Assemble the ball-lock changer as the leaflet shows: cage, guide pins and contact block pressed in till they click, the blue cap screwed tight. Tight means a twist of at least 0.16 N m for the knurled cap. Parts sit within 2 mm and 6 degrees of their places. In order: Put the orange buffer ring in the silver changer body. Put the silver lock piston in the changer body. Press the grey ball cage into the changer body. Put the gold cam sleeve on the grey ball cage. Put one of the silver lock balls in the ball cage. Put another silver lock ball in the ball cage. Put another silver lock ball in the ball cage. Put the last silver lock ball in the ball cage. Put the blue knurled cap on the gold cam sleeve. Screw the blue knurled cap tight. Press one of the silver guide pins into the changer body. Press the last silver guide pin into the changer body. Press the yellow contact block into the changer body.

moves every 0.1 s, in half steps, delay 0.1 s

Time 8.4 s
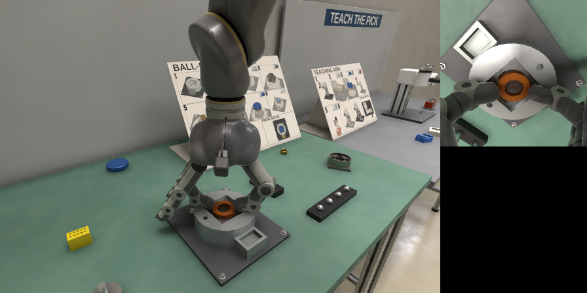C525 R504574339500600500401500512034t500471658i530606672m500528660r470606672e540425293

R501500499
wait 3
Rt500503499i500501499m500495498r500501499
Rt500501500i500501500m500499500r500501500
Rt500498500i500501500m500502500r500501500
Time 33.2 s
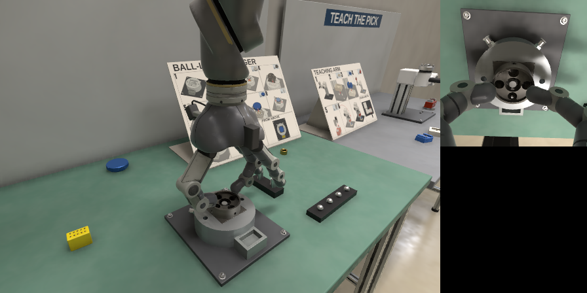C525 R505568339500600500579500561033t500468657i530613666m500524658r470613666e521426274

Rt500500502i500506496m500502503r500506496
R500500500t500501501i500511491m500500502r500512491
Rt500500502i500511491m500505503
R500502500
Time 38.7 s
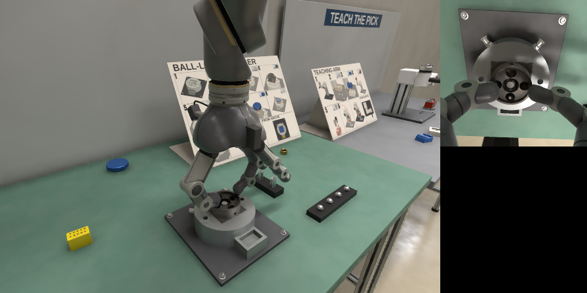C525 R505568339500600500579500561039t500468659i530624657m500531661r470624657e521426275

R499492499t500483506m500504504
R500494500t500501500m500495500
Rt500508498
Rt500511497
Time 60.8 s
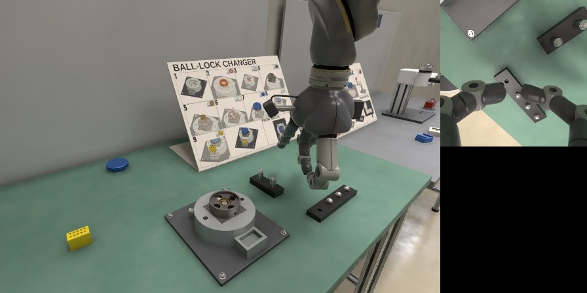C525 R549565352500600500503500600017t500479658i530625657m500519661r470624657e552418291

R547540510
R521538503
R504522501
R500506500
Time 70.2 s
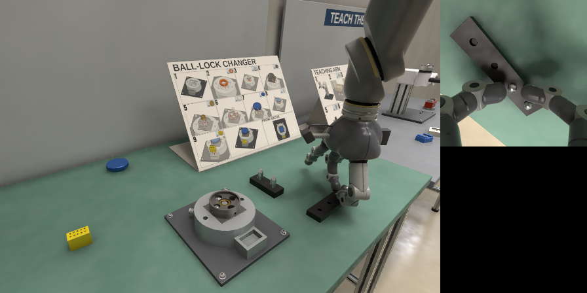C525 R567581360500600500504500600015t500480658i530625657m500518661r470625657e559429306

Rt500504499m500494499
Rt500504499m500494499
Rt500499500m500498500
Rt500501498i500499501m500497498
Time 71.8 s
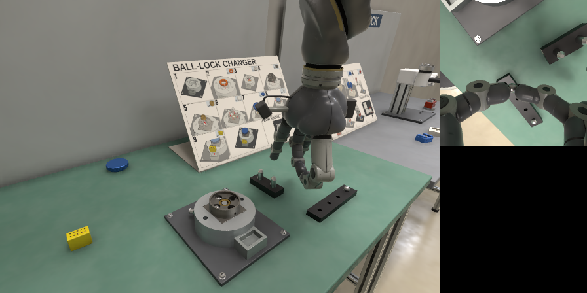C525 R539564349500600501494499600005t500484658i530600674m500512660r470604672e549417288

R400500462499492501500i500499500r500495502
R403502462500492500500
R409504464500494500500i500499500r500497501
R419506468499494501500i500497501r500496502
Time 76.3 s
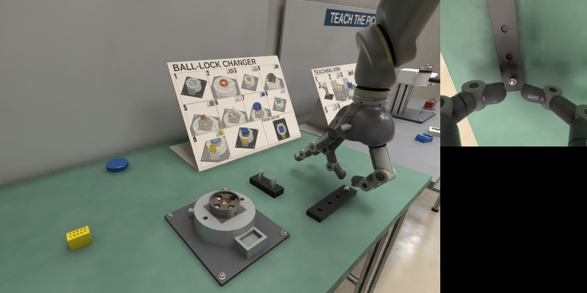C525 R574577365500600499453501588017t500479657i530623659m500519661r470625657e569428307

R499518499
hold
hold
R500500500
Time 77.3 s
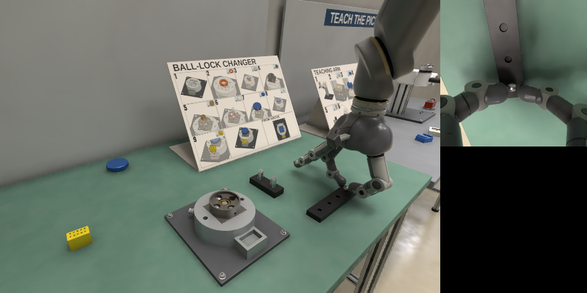C525 R574581365500600500453500588008t500482657i530622660m500514660r470625657e569430309

Rm500496500
Rt500500501m500499500
Rt500500499m500498498r500499501
Rt500502498i500499500m500495497r500494505
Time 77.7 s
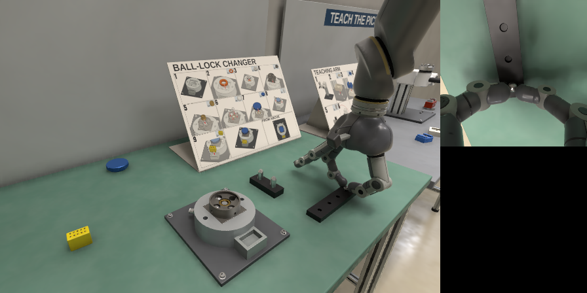C525 R574581365500600500453499588005t500484659i530621660m500512660r470625657e569430309

Rt500504497i500495504m500493496r500493506
Ri500493506r500492506
R500490500t500505497i500494504r500492506
R499472499i500496503m500493497r500492506
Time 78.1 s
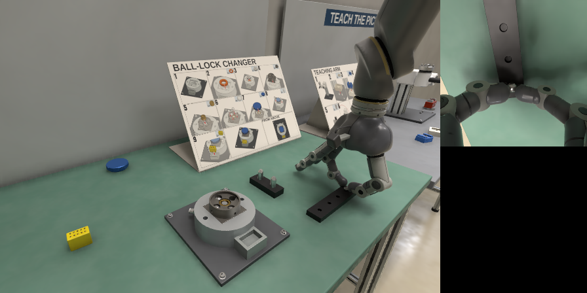C525 R574581365500600500453500588005t500483658i530613666m500512660r470617663e569430309

R490452496500498500500i500496503r500492505
R477436490i500494504r500492505
R454438483499496499500i500497502r500492505
R431454476499494499500r500492505
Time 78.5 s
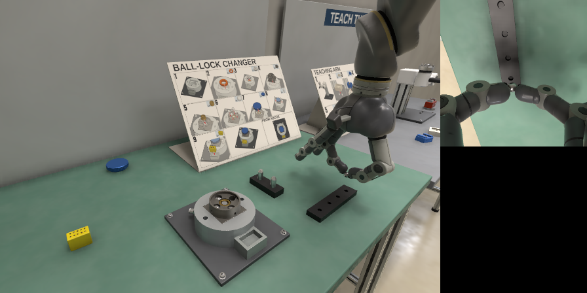C525 R570569364500600501452499588005t500483658i530607671m500512660r470607670e568424303

R415474473500492500500i500499500r500492505
R407490469500492500500i500499500r500493503
R406498467499494499500i500498501
R405500469499494499500i500495502r500497501
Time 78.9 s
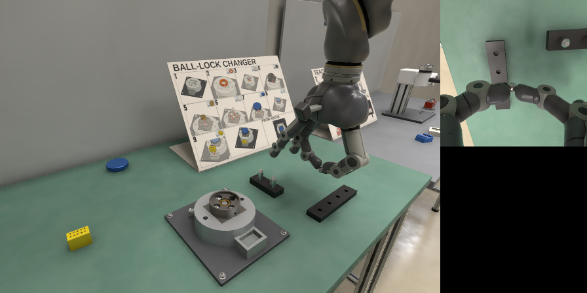C525 R551564357500600501447499585005t500483658i530605671m500512660r470597675e560419295

R407502469499492501500
R409500467499492501500i500495502m500492496r500498501
R406500467500492500500i500494503
R405500469500494500500
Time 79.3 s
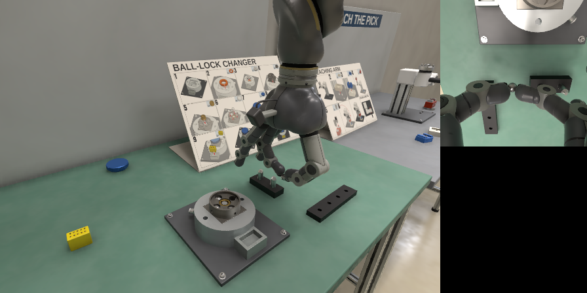C525 R531564350500600500442500582005t500483658i530600674m500512660r470595676e551419291

R409502470499494501500
R418504472500494503500
R436512478
R464522487500498500500
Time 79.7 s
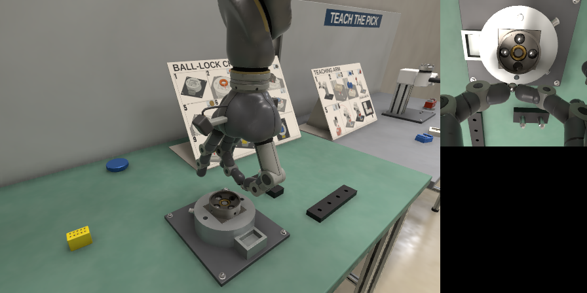C525 R511565343500600500439500579005t500483658i530596676m500512660r470595676e542420287

R486520495
R497508500
hold
hold
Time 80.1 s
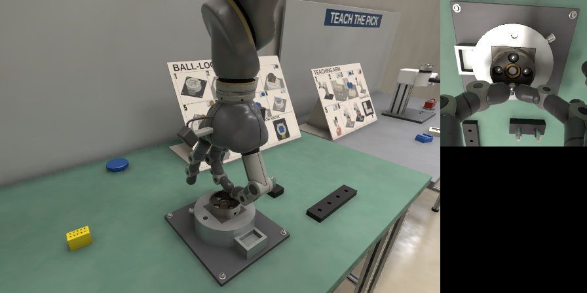C525 R508568342500600500438500579005t500483658i530595676m500512660r470595676e538422288

R500500500t500503499m500496498
Rt500501500m500499500
R500500500t500498500m500502500
Rt500497500m500503500
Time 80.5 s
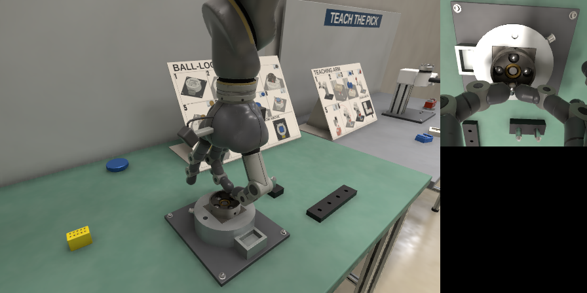C525 R508568342500600500438500579005t500483658i530595676m500512660r470595676e538422288

Rt500496500i500502499m500505500r500502499
Rt500498500i500515492r500515492
Ri500519489r500517491
Ri500518489r500516490
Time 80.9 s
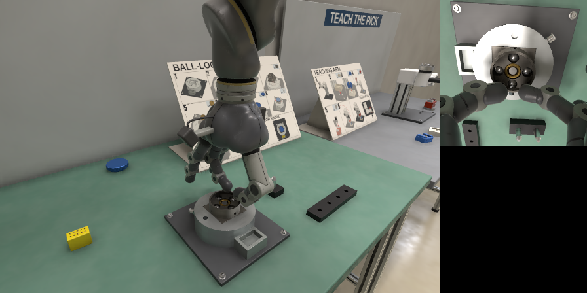C525 R508568342500600500438500579013t500480658i530604672m500516660r470603672e538422288

Ri500514490r500515489
Ri500510492r500513490
Ri500506494
Ri500504496r500505496
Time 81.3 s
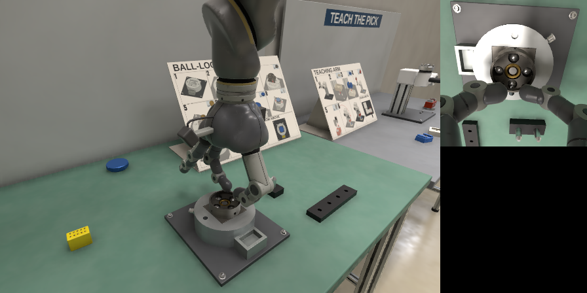C525 R508568342500600500438500579013t500480658i530621660m500517660r470621660e538422288

Ri500504496
R500490500500496500500t500492500i500503497m500508500
R499472501500490500500t500484501m500517499e503486484
R496456510500476500500t500481506m500520506
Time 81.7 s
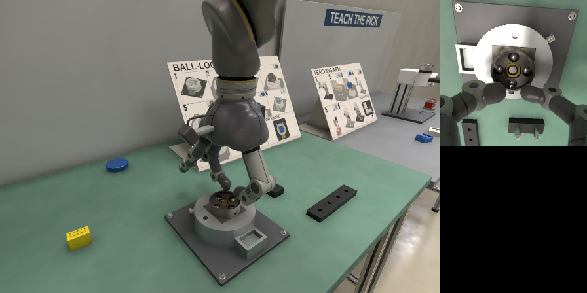C525 R508567342500600500437500577021t500477658i530620661m500521660r470624657e539422287

R493448523500458500500t500486505i500503497
R491456537500446500500t500492503i500506495
R487468550500440500500
R483480555499440499500i500505496m500501500
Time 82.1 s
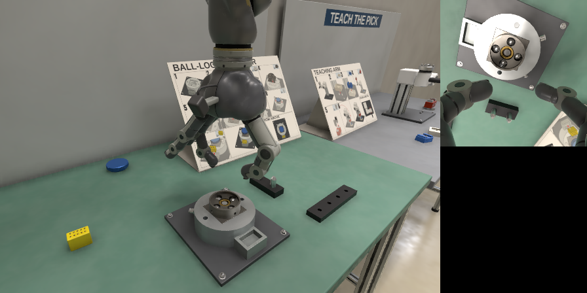C525 R506557349499600501414499551053t500461663i530620661m500538666r470624657e543419286

R482490556500440500500i500503497
R484496558500438500500
R484500558500438500500t500499500
R482502559500440500500
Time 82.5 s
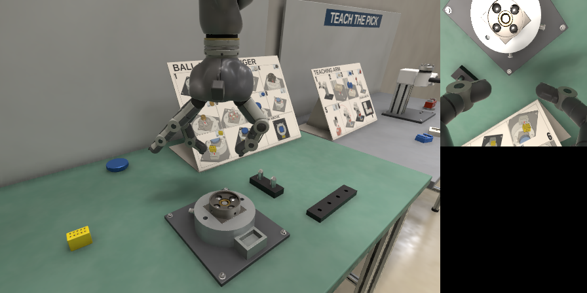C525 R502554361500600500400500505055t500460663i530624657m500539666r470624657e545424295

R482504559501444501500
R485506553501454501500
R490510542501468501500
R492508527503480500500
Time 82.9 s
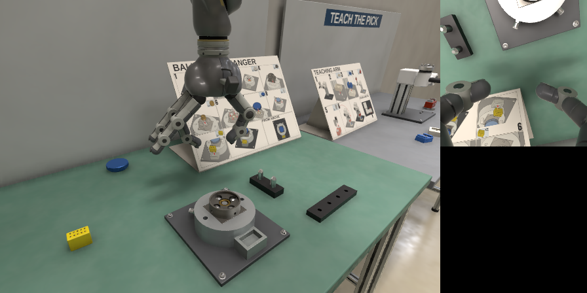C525 R498556373500600500406500466056t500459664i530625657m500539666r470624657e546432304

R496504510
hold
hold
hold
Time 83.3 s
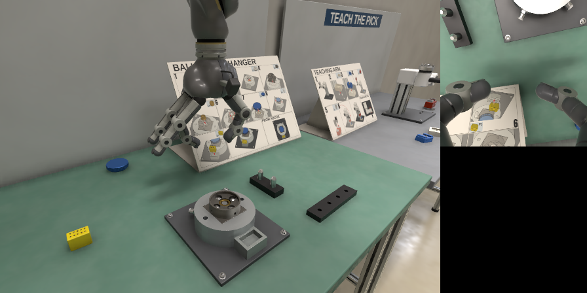C525 R498557376500600501408500461056t500459664i530625657m500539666r470624657e545435306

B502500505
B510500518
R497500500 B519501536
R494502500 B527501550
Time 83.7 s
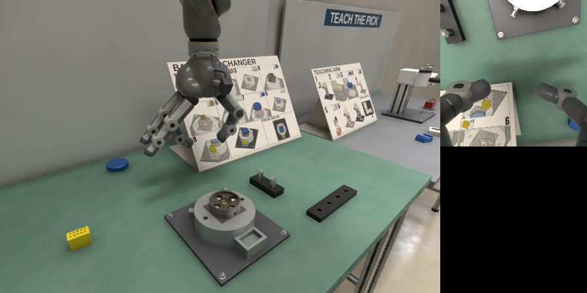C525 R491556375500600501409500458056t500459664i530625657m500539666r470624657e543435307

R494502498499498499500 B531502557
B531502558
B527501551
B520501537
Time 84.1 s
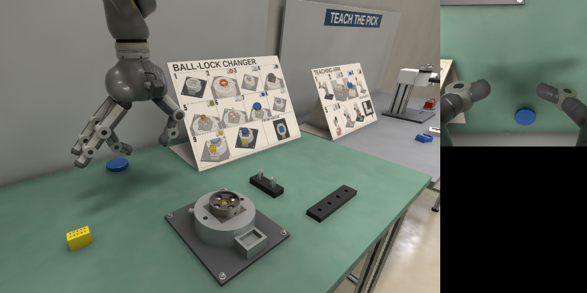C525 R459557368500600500419500442056t500459664i530625657m500539666r470624657e523435310

R504498501 B511500521
hold
R506498502
hold
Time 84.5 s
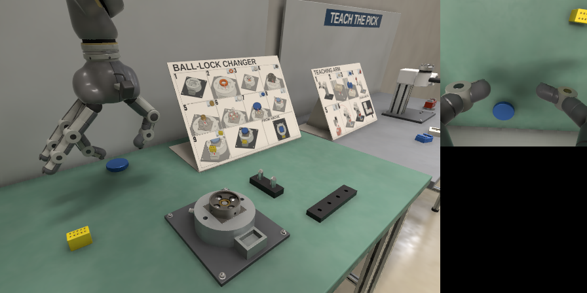C525 R450557365500600500422500438056t500459664i530625657m500539666r470624657e514435310

hold
R499500499500502500500
hold
hold
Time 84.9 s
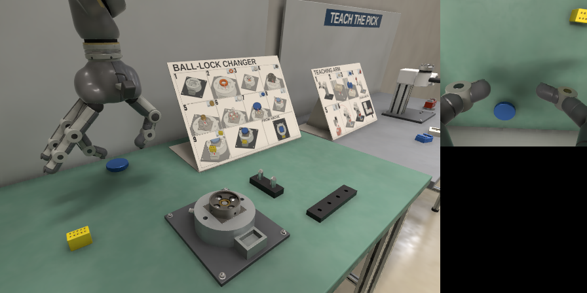C525 R451557365500600500421500438056t500459664i530625657m500539666r470624657e515435310

R499502501
R491508516501500501500
R481514531503500503500
R469524550504500504500
R460532566507500507500
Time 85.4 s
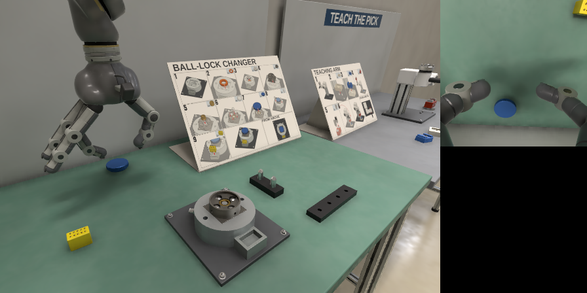C525 R448558368499600501421500438056t500459664i530625657m500539666r470624657e513438312

R455538575509500508500
R452540578509500508500
R453538574509500508500
R457536566510500506500
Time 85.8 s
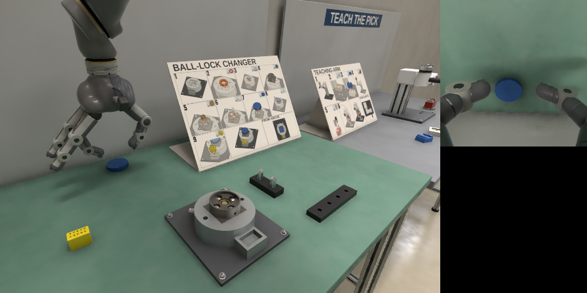C525 R439566384495600506421500439056t500459664i530625657m500539666r470624657e507455319

R471536544
R486534522504498504500
R496520507
hold
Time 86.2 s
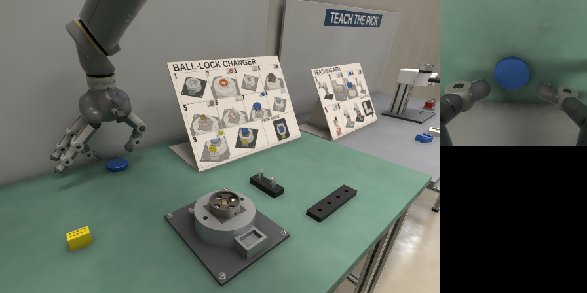C525 R432574394492599510421500438056t500459664i530625657m500539666r470624657e504470323

R500498500
hold
R499502501
R500514500
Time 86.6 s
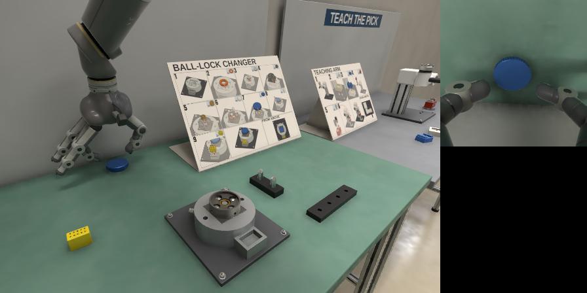C525 R432575394491599511421500438056t500459664i530625657m500539666r470624657e504470323

R501526499
R501526499
R500520500
R500514500
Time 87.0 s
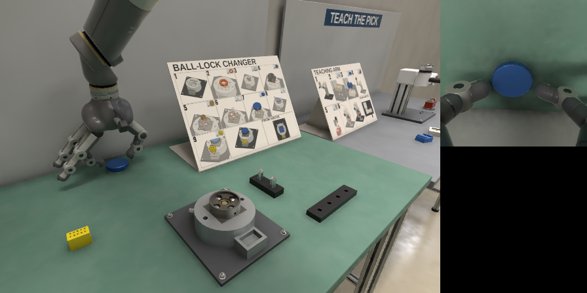C525 R432579394491599511422500438056t500459664i530625657m500539666r470624657e503472323

R500508500
hold
R500500500
hold
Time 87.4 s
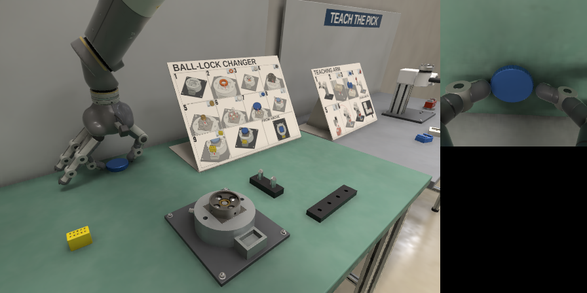C525 R432581394491599511421500438056t500459664i530625657m500539666r470624657e503474323

hold
Rt500503498m500496494
Rt500510495m500494497
Rt500506498i500498502m500493499r500498502
Rt500509497i500493506m500487498r500493506
Rt500504499i500493506m500491498
